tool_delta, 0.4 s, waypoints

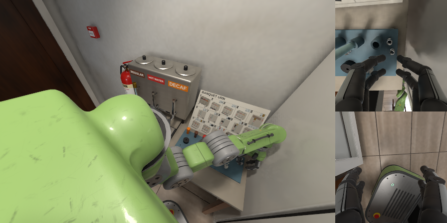R 286 1081 -179, 5 99 -14, -52 -9 -85, 126, tips 18 -74 147, 18 74 147, -18 74 147, -18 -74 147. L 437 696 267, -10 98 -14, 82 0 -57, 24, tips 19 20 147, 18 -20 147, -18 -20 147, -18 20 147. Base. Head 58 46. Camera 1517, 0 72 70, 100 0 0

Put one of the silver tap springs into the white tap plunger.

R500500500t500500500i500500500m500500500r500500500 L504501532500500500498t500499500i500501499m500501500r500499500 B500500500
